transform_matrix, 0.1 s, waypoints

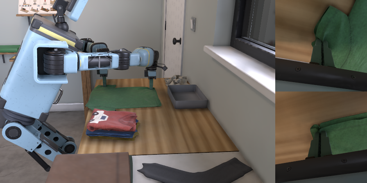R 640 11 14, 0 1 -100, -27 -96 -1, 2. L 373 163 14, 0 1 -100, -27 -96 -1, 2. Base. Camera 37 -1469 602, 30 88 -36, 94 -33 0
right matrix: 0.963 -0.270 -0.003 0.640 -0.270 -0.963 0.006 0.011 -0.005 -0.005 -1.000 0.014; gripper: 0.002
left matrix: 0.963 -0.271 0.000 0.373 -0.271 -0.963 0.011 0.163 -0.003 -0.011 -1.000 0.014; gripper: 0.002
base: 0.000 0.000 0.000

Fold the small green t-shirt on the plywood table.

right matrix: 0.965 -0.263 -0.010 0.640 -0.263 -0.965 0.006 0.011 -0.011 -0.003 -1.000 0.010; gripper: 0.004
left matrix: 0.964 -0.264 -0.004 0.373 -0.264 -0.964 0.013 0.163 -0.008 -0.011 -1.000 0.012; gripper: 0.004
base: 0.000 0.000 0.001
